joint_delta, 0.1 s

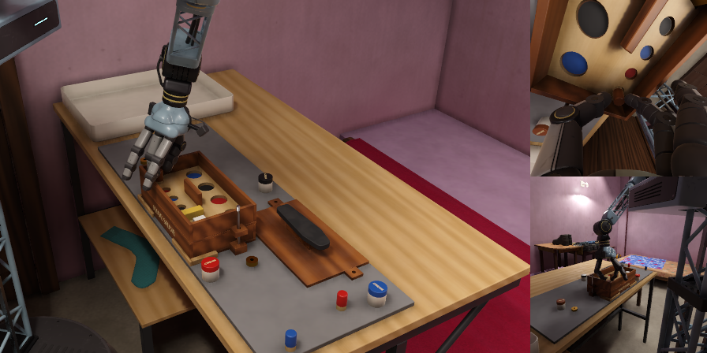R joints 5 77 43 123 92 -45 33, 379 251 120, -21 -11 -97, -28 -95 16, 22, tips 0 -25 176, 30 96 176, 0 20 178, -30 97 176. Torso joints 789. Camera 889 -1025 891, -16 85 -51, 98 20 2

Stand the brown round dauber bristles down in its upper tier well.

R501495503503504499499502t500499500i500511494m500502500r500510494
